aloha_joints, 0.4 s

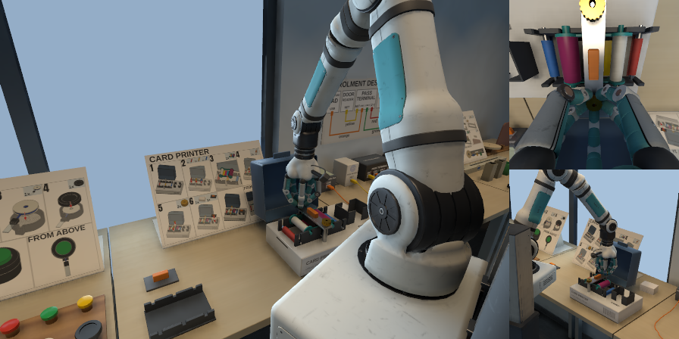R joints 33 19 122 0 39 -50, 426 -241 142, 0 0 -100, 96 29 0, 20, tips 0 -18 146, 17 -5 146, 11 15 146, -11 15 146, -17 -5 147. Torso joints 676. Base. Camera -18 434 567, 64 -67 -37, -72 -69 1
[0.582, 0.336, 2.125, -0.002, 0.683, -0.876, 0.13, 0.000, -0.018, 0.146, 0.017, -0.005, 0.146, 0.011, 0.015, 0.146, -0.011, 0.015, 0.146, -0.017, -0.005, 0.147, 0.676, 0.000, 0.000, 0.000]

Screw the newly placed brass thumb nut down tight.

[0.585, 0.337, 2.122, 0.001, 0.686, -0.035, 0.04, 0.000, -0.008, 0.141, 0.003, -0.001, 0.138, 0.002, 0.004, 0.139, -0.002, 0.003, 0.138, -0.002, -0.001, 0.138, 0.676, 0.000, 0.000, 0.000]
